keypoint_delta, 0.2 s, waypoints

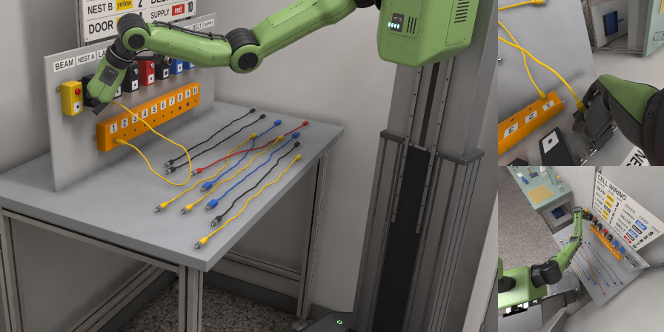R -344 466 1435, -38 59 71, -34 63 -70, 6, tips 19 33 107, 18 62 108, 6 45 63, -10 44 56. Base. Camera 676, 2 40 92, 100 -6 0

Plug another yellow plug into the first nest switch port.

R504495495502498502499503495t500500499m500499499r500500499 B500500500
